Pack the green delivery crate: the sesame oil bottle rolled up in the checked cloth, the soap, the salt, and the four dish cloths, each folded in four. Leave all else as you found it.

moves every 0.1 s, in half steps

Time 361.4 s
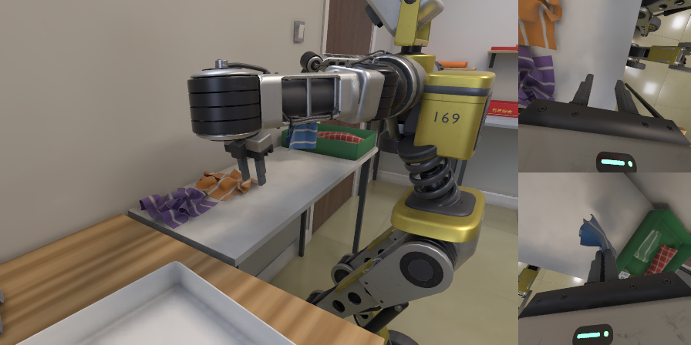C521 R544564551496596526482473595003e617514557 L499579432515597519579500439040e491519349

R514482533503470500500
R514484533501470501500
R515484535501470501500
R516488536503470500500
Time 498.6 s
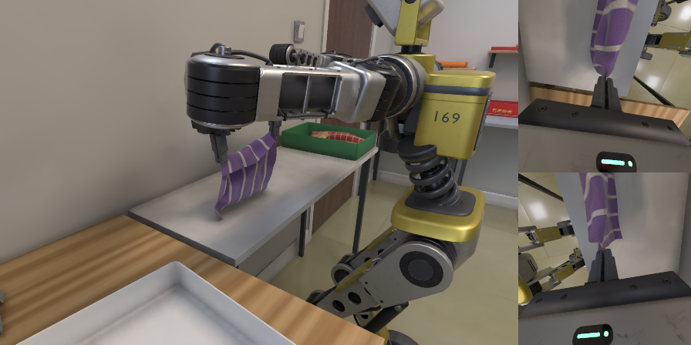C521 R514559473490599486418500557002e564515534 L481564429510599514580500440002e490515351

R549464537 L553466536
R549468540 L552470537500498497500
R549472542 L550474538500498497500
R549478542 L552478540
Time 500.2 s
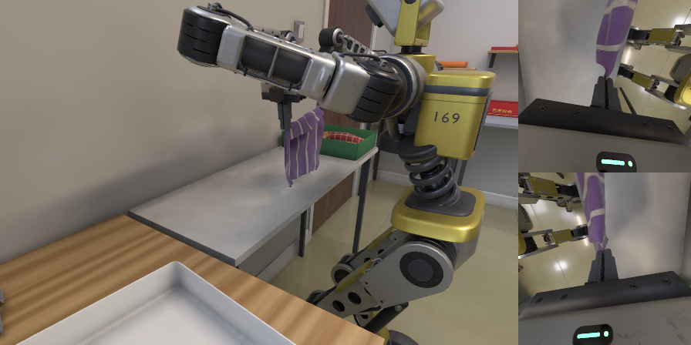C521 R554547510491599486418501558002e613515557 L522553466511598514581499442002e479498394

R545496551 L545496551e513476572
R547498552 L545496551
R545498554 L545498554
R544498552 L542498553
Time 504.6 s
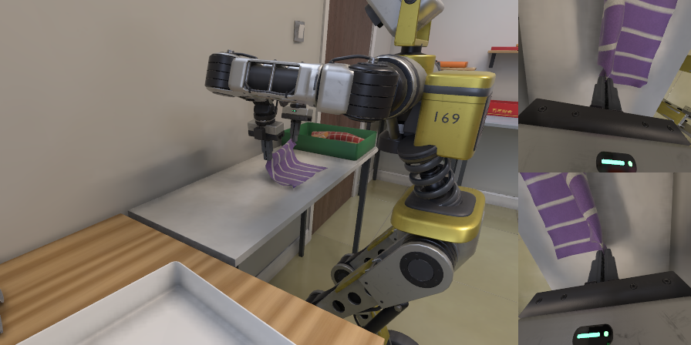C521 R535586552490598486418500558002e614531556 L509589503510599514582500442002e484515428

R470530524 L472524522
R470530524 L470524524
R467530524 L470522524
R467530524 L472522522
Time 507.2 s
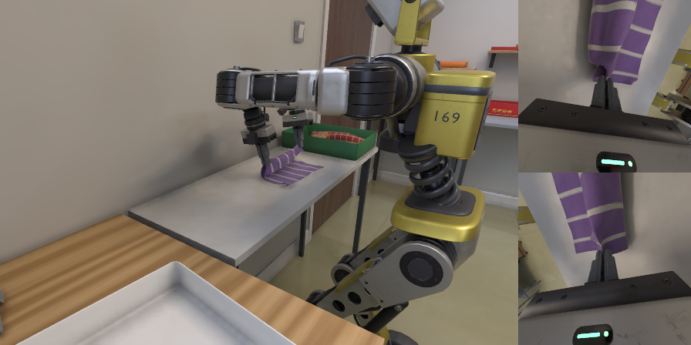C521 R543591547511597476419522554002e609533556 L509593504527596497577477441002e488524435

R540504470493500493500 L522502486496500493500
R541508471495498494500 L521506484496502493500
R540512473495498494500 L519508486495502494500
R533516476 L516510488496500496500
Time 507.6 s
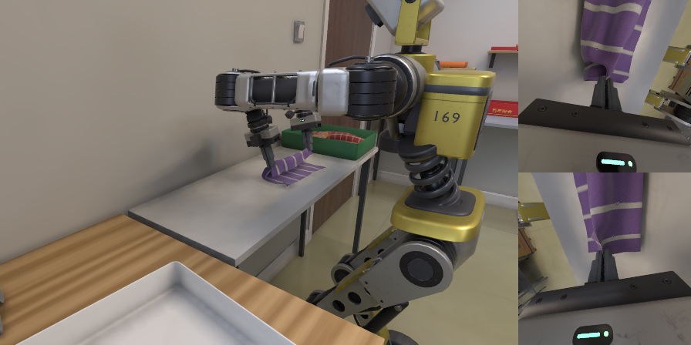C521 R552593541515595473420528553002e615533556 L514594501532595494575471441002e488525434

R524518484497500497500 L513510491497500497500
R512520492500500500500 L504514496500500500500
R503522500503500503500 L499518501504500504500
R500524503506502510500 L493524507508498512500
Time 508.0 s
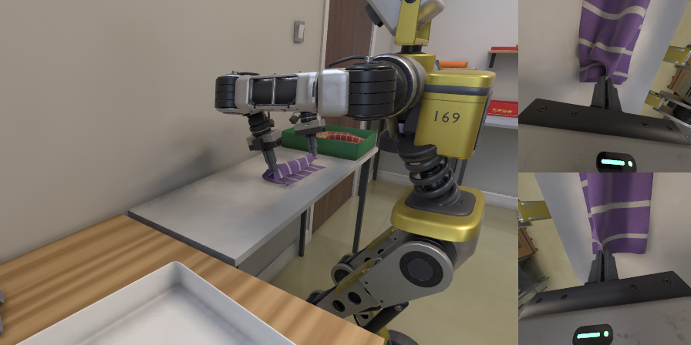C521 R555596539516595473420529553002e618535556 L515597500532595494575471441002e487527434

R496526504510502515500 L488524508510498515500
R494522505512504516500 L488520508512498516500
R493518507512504516500 L488518508512496516500
R493516507512502516500 L491514508512496516500e497486497
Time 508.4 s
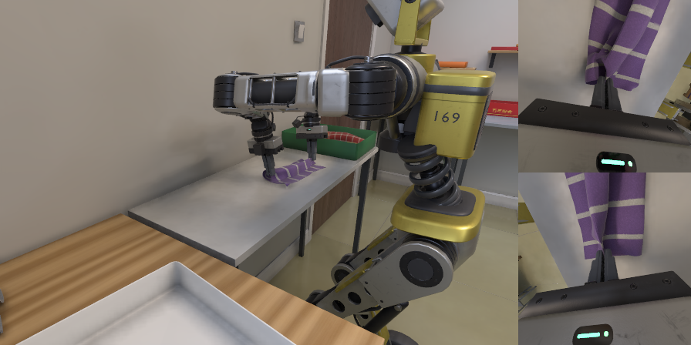C521 R554602540504598481419514556002e623535556 L513602502520598503579485441002e487526433

R491514508512502516500 L490512506513498518500
R491512508510502515500 L490508506512498516500
R493508504508502512500 L494506505508498512500
R497502503504502507500 L497502503505498506500
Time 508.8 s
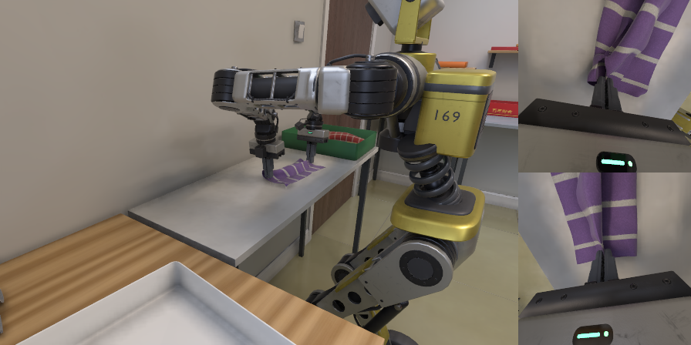C521 R552604542493599488419502558002e626535555 L511604503509599511581499442002e486524432

hold
R499500501501500501500
hold
hold
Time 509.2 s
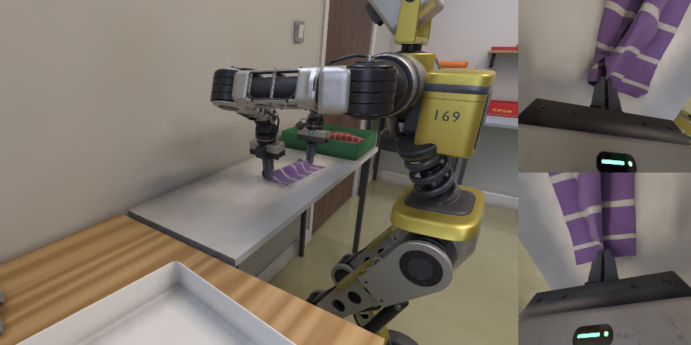C521 R552604542492599489419500558002e627535555 L511604503509599512581500442002e486524432

hold
L500502500
R500506500 L500508500
R500510500 L500514500
L499514501
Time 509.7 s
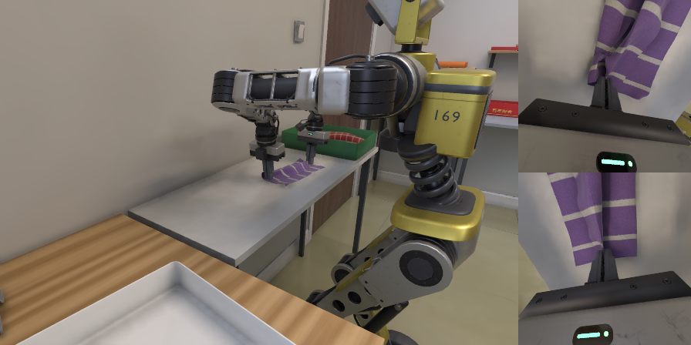C521 R552605542492599489419500558002e627536555 L511605503509599512581500442002e486524432

L500510503
L501508501
R500502500500500500506 L501508499499500501510
R501502499 L503508497499500501507
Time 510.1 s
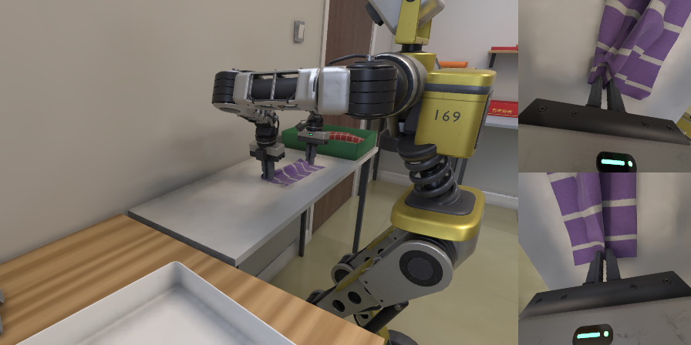C521 R552606542492599489419500558007e627536555 L511606503508599512581500442012e487525433

R503502497500500500505 L506506495500500500504
R504500496 L507504493
R506500498500500500505 L506502495500500500507
R506502498 L506504495
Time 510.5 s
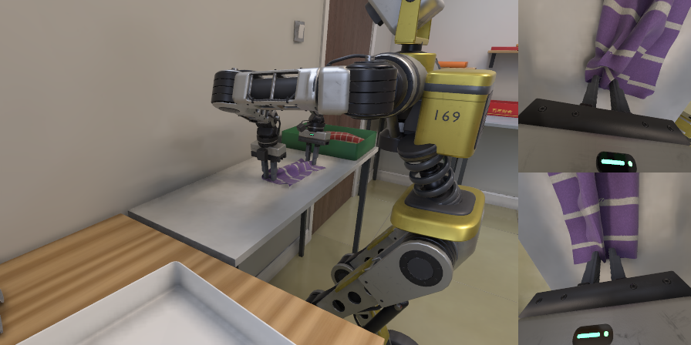C521 R553606541492599489419500558017e627536555 L512606503508599512581500442021e486525432

R504504496500500500504 L507504493500500500506
R504504496 L507506493
R504504496500500500505 L506506495500500500506
R504504496 L507506493
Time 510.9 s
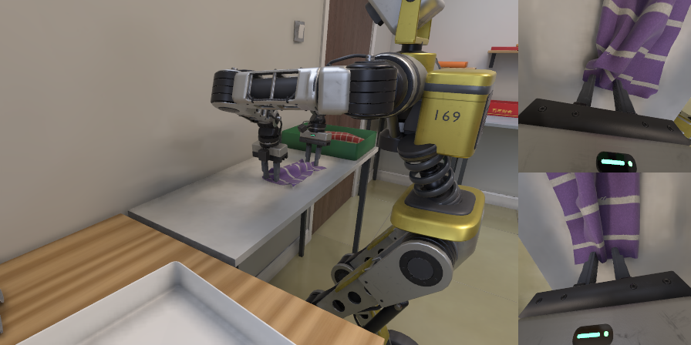C521 R554606540491599489419499558026e628536555 L514606502508599512582500442032e486524432

R504504496500500500504 L507508493499500501506
R506504498 L507508493
R506504498499500499505 L509508495500502500506
R506504498 L507508493
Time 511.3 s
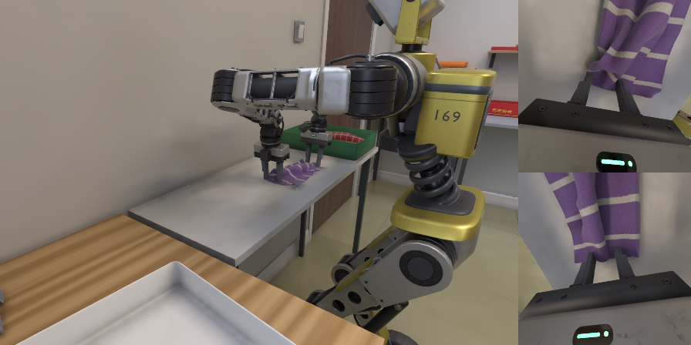C521 R555606540492599489419500559034e629535555 L515606501508599512581500442044e486524432

R504504496500500500505 L507508493500500500506
R506504495 L507508493
R506504495500500500505 L507508493499500501507
R506504498 L507508493
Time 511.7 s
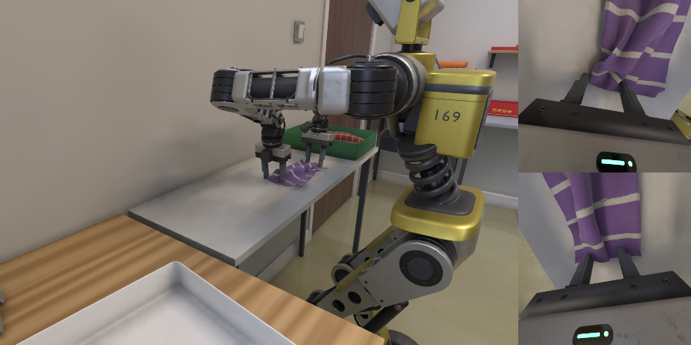C521 R555606539491599489419499558044e630535555 L516606500508599512582500442056e486524432

R506504498 L507508493
hold
hold
hold
R501500499 L502502496
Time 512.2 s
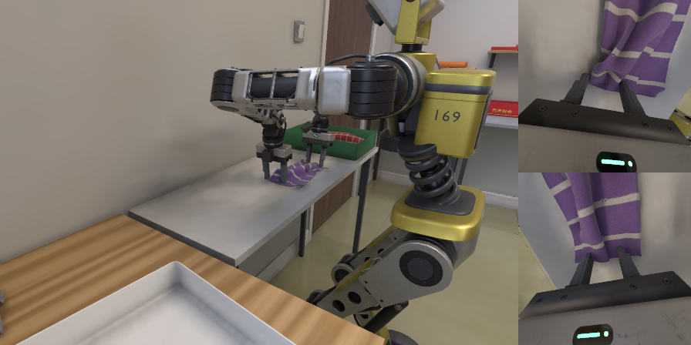C521 R556606539491599489419499558044e630535555 L517606499508599512581500442056e486524432

R501494499 L502496496
R500484500 L501488499
R500478500500500500497 L501478501500500500497
R500478500 L501476499
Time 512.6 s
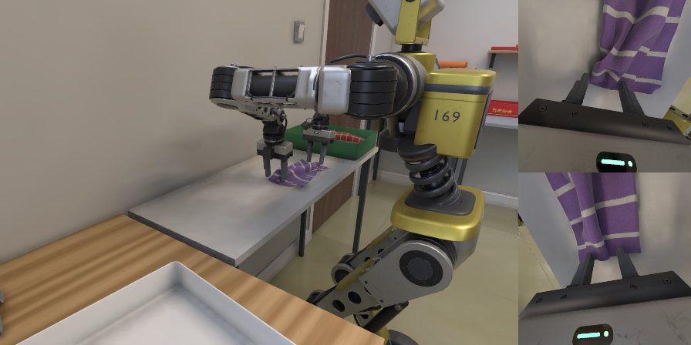C521 R556603538491599489419499559041e631534555 L517603499508599511581500442053e486522431

R500480500 L503478497
R503482497499500499500 L506478498
R504484496 L509478495500500500497
R504486499 L510484494
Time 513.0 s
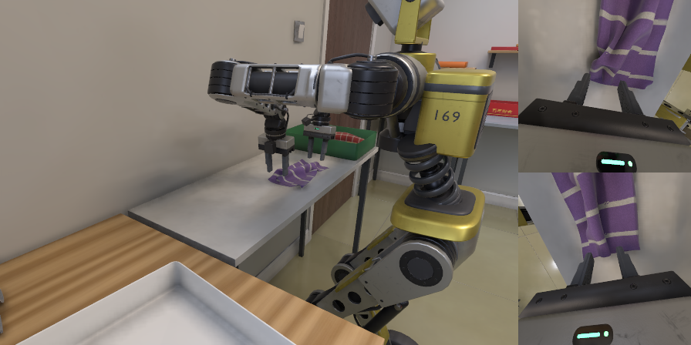C521 R557599538492599489419500559041e632533555 L518598498508599511581500442050e485520430

R503490500 L509490495
R501496499 L503494497
hold
hold
hold
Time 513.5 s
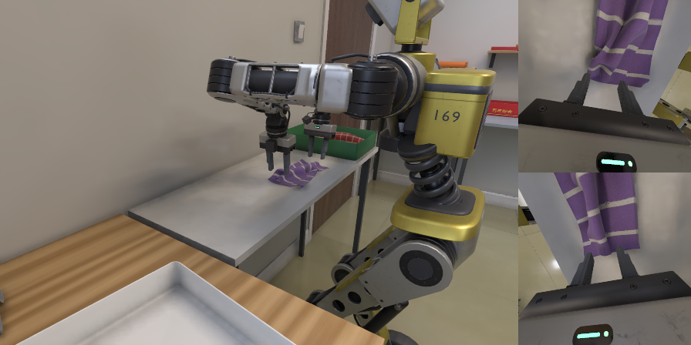C521 R557598538492599489419500559041e632532555 L519597498508599511581500442050e485519430

L503502500504496496500
R499502501 L503502500509492492500
R498506504499498499500 L503502500513486488500
R498508504499498499503 L503504500515482487497
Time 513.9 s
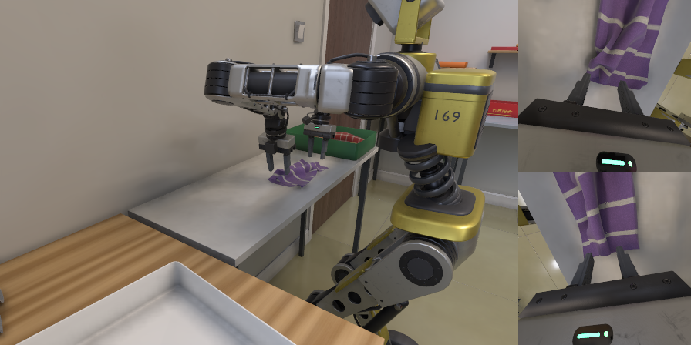C521 R557598538493599488419501558041e632533555 L520597498512598518585499447050e483520426

R498510504 L506508500513486488500
R499510501 L503510500509490492500
R500512500 L501514501504494496500
R500514500 L500518500
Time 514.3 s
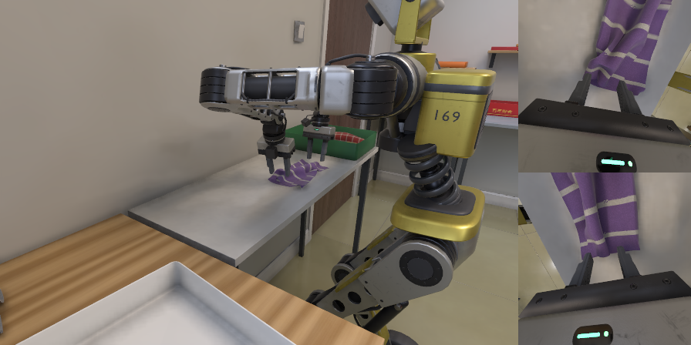C521 R557601539493599488418501558044e631533555 L520599498516595526589497454047e481523422

R500518500 L500520500
R500520500 L500522500
R500518500 L500522500
R499512501 L500518500
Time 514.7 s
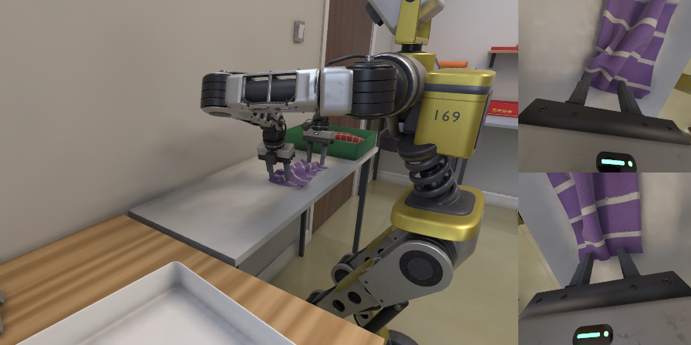C521 R557604539493599488418501558044e631535555 L520604498517595526589497454047e482526423

R500506500
L500502500
hold
hold
R500504500 L500504500
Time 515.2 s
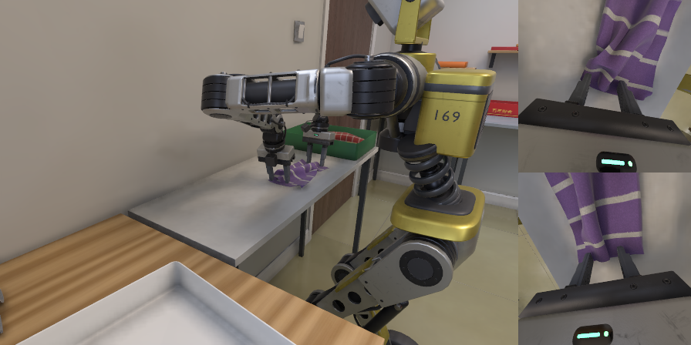C521 R557605539493599488418501558044e630535555 L520605498516595526589497454047e482526423

R500510500 L501510501
R500510500 L503516503
R500508500500500500497 L503518503
hold
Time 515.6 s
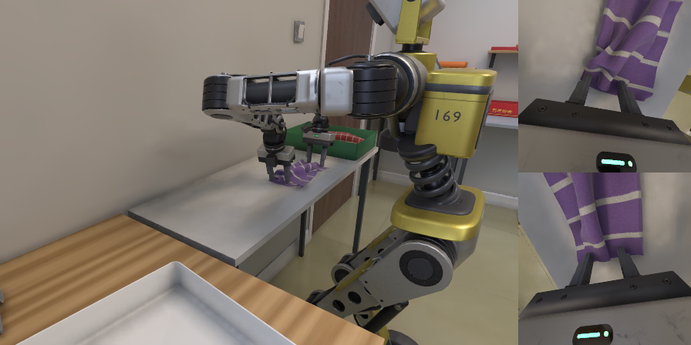C521 R557606539492599488418501558044e630535554 L520606498516595526589498454047e482527423

R499510499 L501516499
R501512499 L501514499
R501512499
R501512499499500499506 L501514499499500499505
R503512497 L503514497
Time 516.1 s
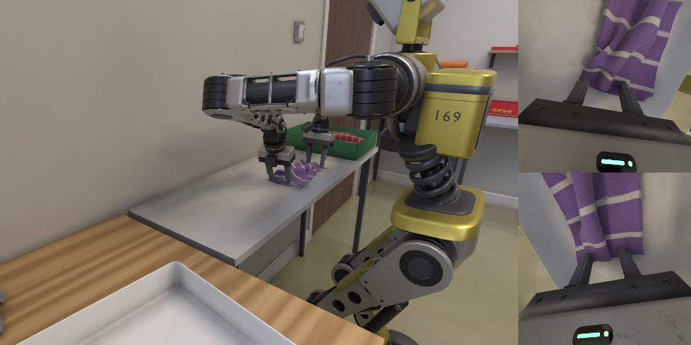C521 R556606539492599489419500558046e630536554 L521606498516595527589498454052e482527424

R504514496499500499505 L504514496499500499505
R506514495 L506514495
R506512495497500497505 L506516495499500499504
R509512495 L509516495
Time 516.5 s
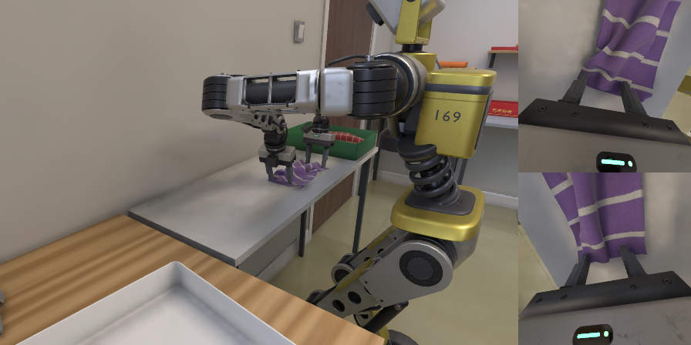C521 R557606538492599489419500558056e631536554 L521606498516595528589499454059e482527423

R507512496499500499504 L507514496496500498505
R509512495 L509514495
R507514496497500497504 L509516495499502499505
R509512495 L510516494
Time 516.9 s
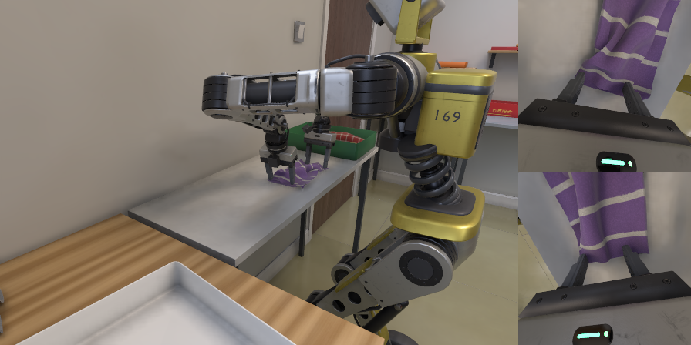C521 R558606538492599489419500558063e631535554 L522606498516595528589499454069e482527423

R509514495499500499504 L507516493497500497504
R509514495 L507516493
L506516495
hold
hold
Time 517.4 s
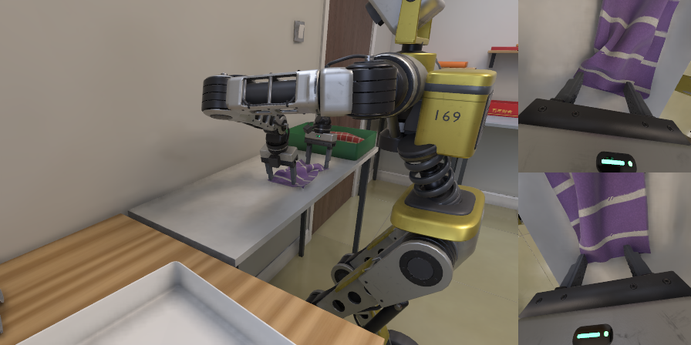C521 R558606537492599489419500558066e632535554 L523605497516595528589499454073e482527423

hold
hold
L507516493496500498505
L509516492
R506512498 L507516493496500498504
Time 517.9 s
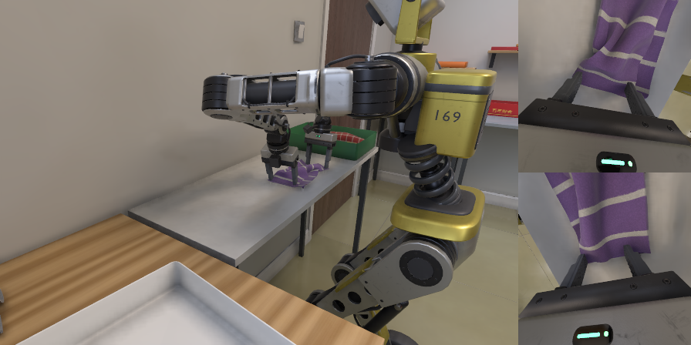C521 R558606537492599489419500558066e632535554 L523605497516595527589499454081e482527423

L509514492
R506514498 L509516492497500497505
L512516492
R506514498499500496504 L509516492496500498505
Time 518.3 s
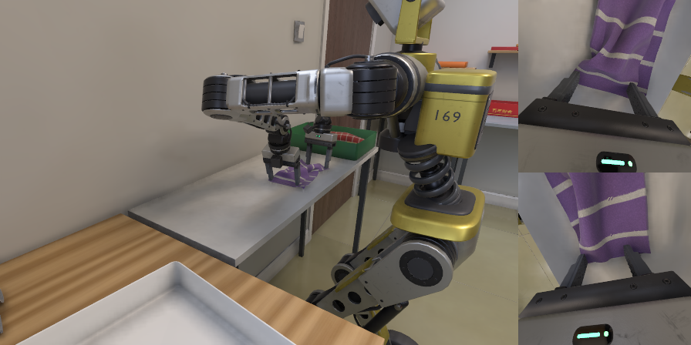C521 R558606537492599489419500558066e632535554 L524605497516595528589499454090e482527423

R507514496 L510516494
R507512496499500499505 L509516492497500497505
R507514496 L509516492497500497500
R507514496497500497503 L509516492496500498505
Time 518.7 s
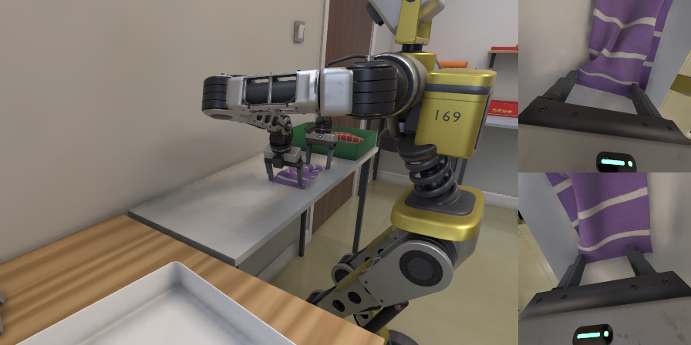C521 R559606537492599489418500558075e633535554 L525605496516595528589499454099e482527423

L510516491
R507512496 L507516493
hold
hold
hold
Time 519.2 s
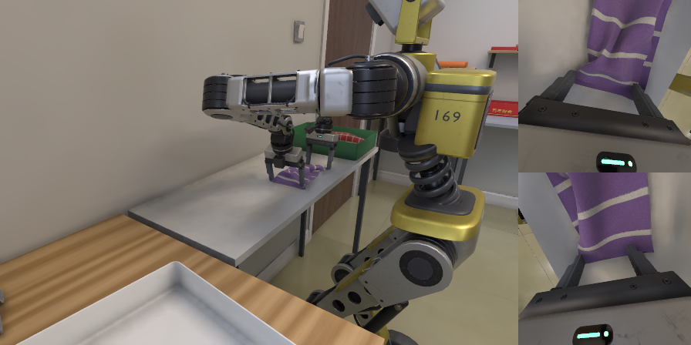C521 R559606536492599489418500558076e633535554 L526606496515595527589499454099e482527424

R506506498 L506510495
R506500498 L505502493
R503488497 L502492493
R501476499499500499497 L498480494499500499497
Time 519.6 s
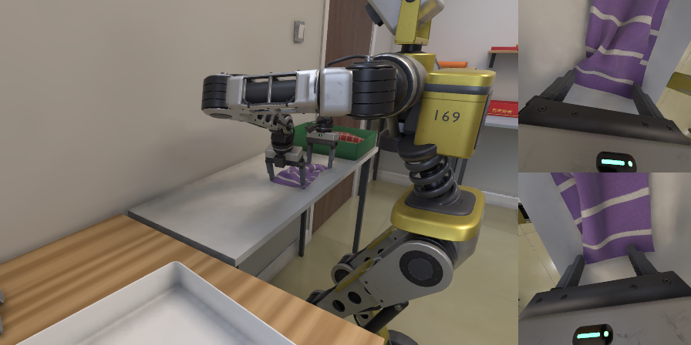C521 R560605536493599488418501558076e633535554 L526605495516595526589498454100e482526423

R500470500 L498472494
R500472500 L495468491500502500497
R496474496 L490468482
R492474491501498499494 L485468471499502499495
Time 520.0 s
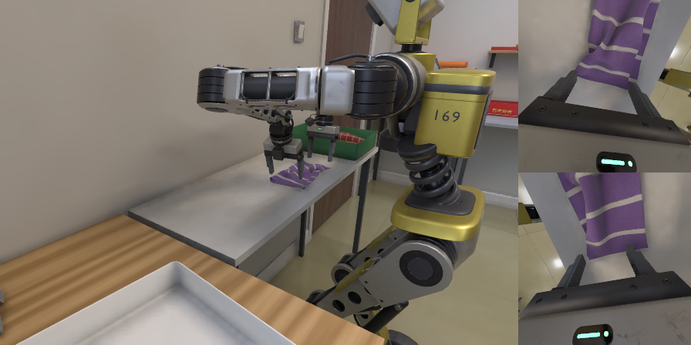C521 R560599536493599488418501558073e634533554 L525598493516595526589498453094e480522420

R488476484 L478468458497504500500
R486476481503498497497 L473466446499504501496
R483476478503498497500 L471466437499506501500
R482478476504498499496 L467466433497506503496
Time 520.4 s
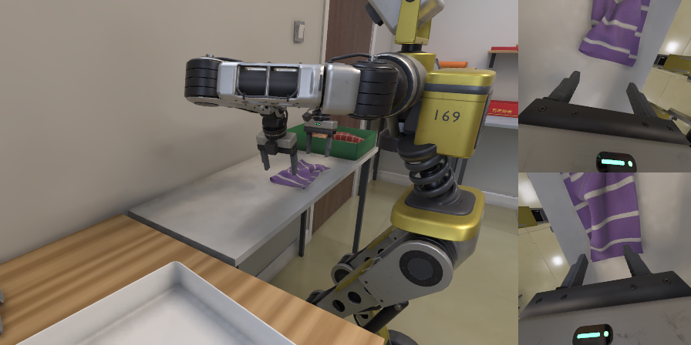C521 R557593532495599490418501557064e629533555 L520591482516595525587498451085e477518408

R482482473503498497500 L467468433497506503500
R480482472503498497497 L470470433497506503495
R480484472503498497500 L470474436496506501500
R480486472506498498497 L472476439496506501496e507482435
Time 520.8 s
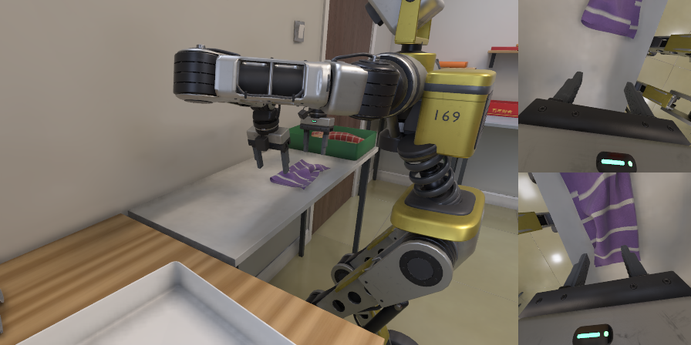C521 R552589525497600493417501555054e622533556 L512583466516596522585498447072e476514391

R479488470506498498500 L475478442496506501500
R479488468504496496497 L474478440497506503495
R478488466506496495500 L474478440497506503500
R475490463507498496497 L472480439494508502495
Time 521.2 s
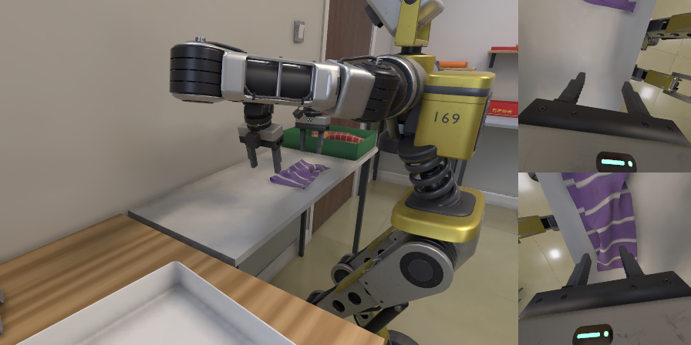C521 R548586518500600497415501553048e612535556 L507579453515597519582499443062e479512376

R474492462507498496500 L472480439494508502500
R474492462507498496500e440496489 L475482439494506502500
R478494469504498496500e447492488 L480488451497504503500
R484498476504500496500e464498492 L485492465497504503500
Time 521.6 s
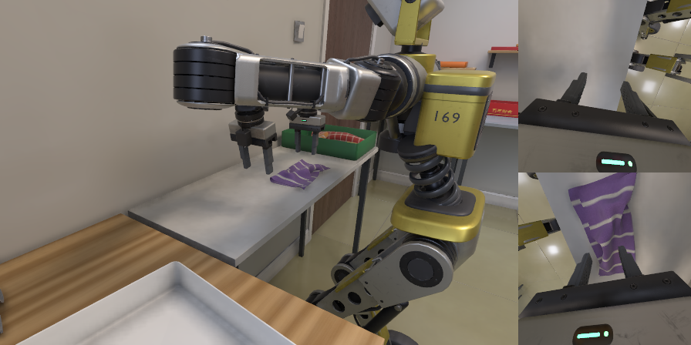C521 R543585511503600502415502552048e600534554 L502575442514598516579499439062e483512363

R492500488 L493496483
L498498494499500499497
R500500500 L500500500499500499497
hold
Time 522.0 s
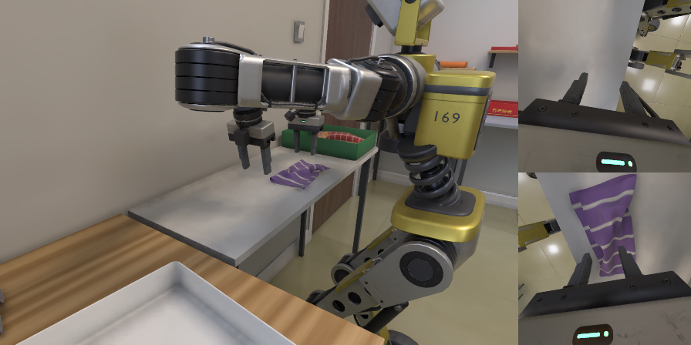C521 R542585510503600503415501553048e597534553 L501575440514598515579498439059e484512361

hold
hold
R499502501499492501500
R500502503499482501506
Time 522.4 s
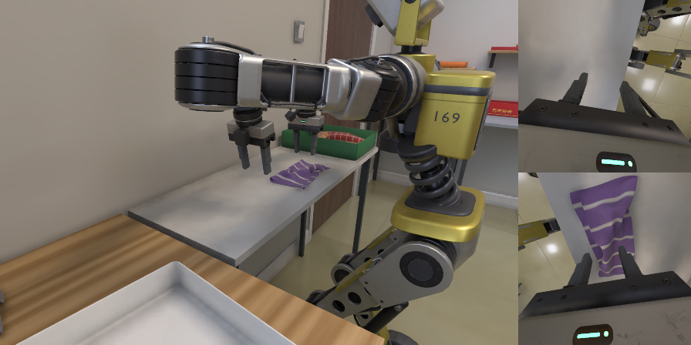C521 R542585510503600502413501549048e597534553 L501575440514598515579498439059e484512361

R498502504499472501500
R497502505499466501508
R495504507499464501500
R497504505499464501505
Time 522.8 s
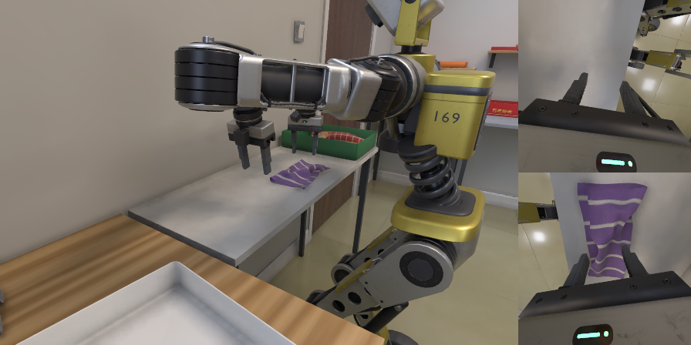C521 R541586511501600502404501526063e598534553 L501575440514598515579498439059e484512361

R498504504497464503500
R498506504497464503505
R498508504499464501500
R497508505500466500505
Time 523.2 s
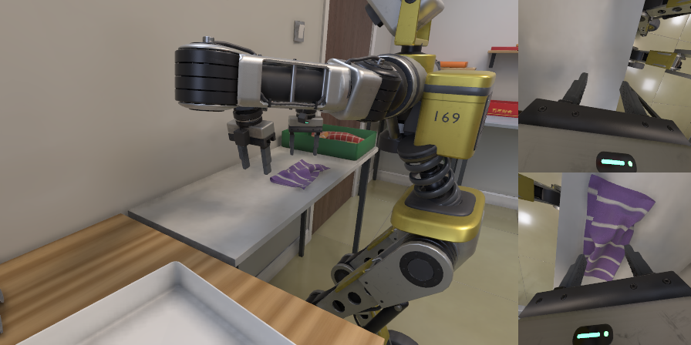C521 R541587512500600500400500500073e600534554 L501575440514598515579498439059e484512361

R497506505500466500500
R497506505499466501503
R498506504500466500500
R498508504500466500503
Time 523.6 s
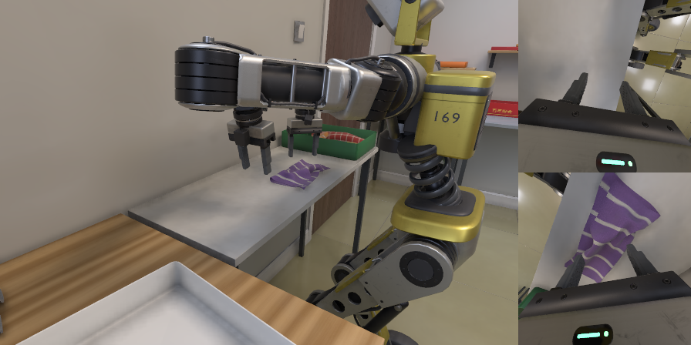C521 R540588513500600500403500474079e600534554 L501575440514598515579498439059e484512361

R497508503500466500500
R497510503500466500500
R497510503500464500500
R498510504500464500505
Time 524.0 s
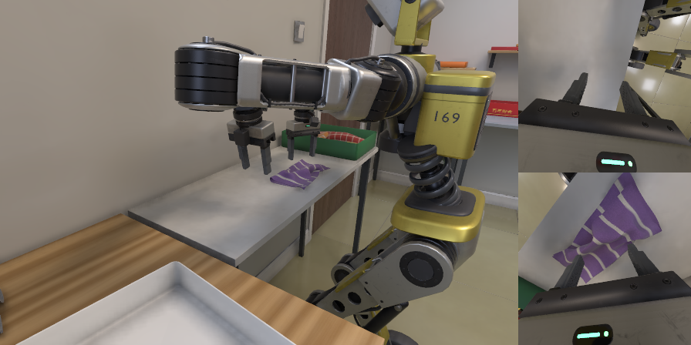C521 R540590514500600500413500450084e600534554 L501575440514598515579498439059e484512361

R498510504500464500500
R498512504500464500503
R497514503500464500500
R499516501500464500500
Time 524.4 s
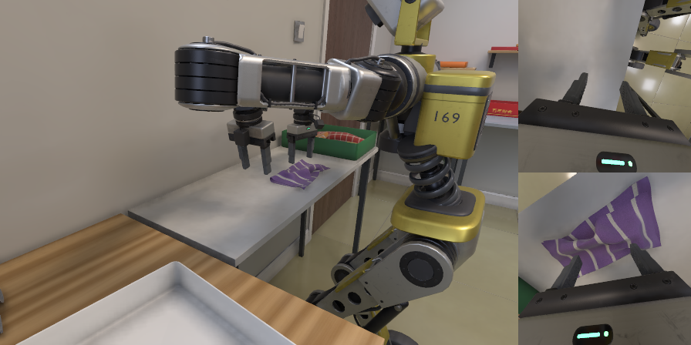C521 R539593515500600500427500431087e600535554 L501575440514598515579498439059e484512361

R499518501500464500500
R499520501500466500500
R500522500500472500500
R500522500500480500503
